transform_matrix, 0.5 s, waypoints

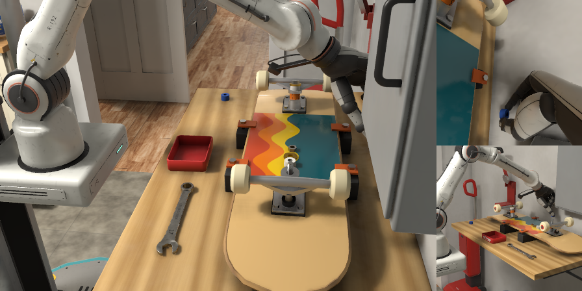R 819 3 100, 42 -39 -82, 66 75 -3, 8, tips 21 45 176, 22 86 178, 9 62 96, -14 57 86, -30 57 77. Base. Camera 647 -903 573, -16 85 -50, 99 16 -4
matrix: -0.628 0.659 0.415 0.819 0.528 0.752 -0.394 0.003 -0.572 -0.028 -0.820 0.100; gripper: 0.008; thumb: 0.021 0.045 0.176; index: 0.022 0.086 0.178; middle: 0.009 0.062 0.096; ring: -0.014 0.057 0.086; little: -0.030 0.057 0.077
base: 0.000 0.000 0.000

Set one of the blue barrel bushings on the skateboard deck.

matrix: -0.629 0.659 0.412 0.721 0.529 0.751 -0.395 0.033 -0.570 -0.030 -0.821 0.125; gripper: 0.000; thumb: 0.023 0.053 0.174; index: 0.023 0.080 0.176; middle: 0.009 0.063 0.092; ring: -0.014 0.060 0.082; little: -0.031 0.058 0.074
